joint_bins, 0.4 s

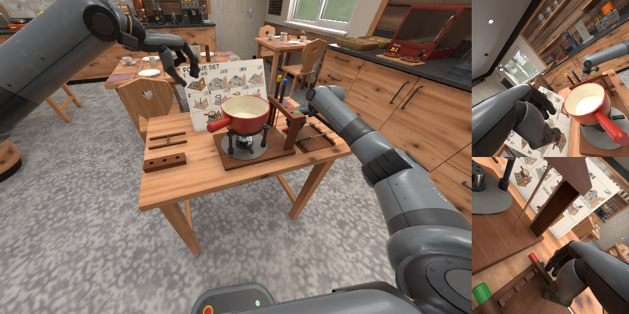R joints 55 51 -33 57 74 -62 -25, 746 -390 831, 4 -6 -100, 88 48 0, 26, tips 16 25 123, 25 68 124, 6 68 124, -13 40 67. L joints 75 62 -41 104 91 -59 10, 630 61 1125, 21 -26 -94, -61 72 -34, 26, tips 17 -25 123, 25 -68 125, 6 -68 124, -13 -40 67. Torso joints 530. Base. Camera 131 -11 1287, 70 -9 -71, -13 -99 0

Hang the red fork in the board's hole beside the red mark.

128 128 128 128 128 128 128 47 128 131 128 128 125 128 128 125 128 128 128 128 128 128 128 128 128 128 128 69 128 128 128 128 128 128 128 128 128 128 128 128 128 128 128 128
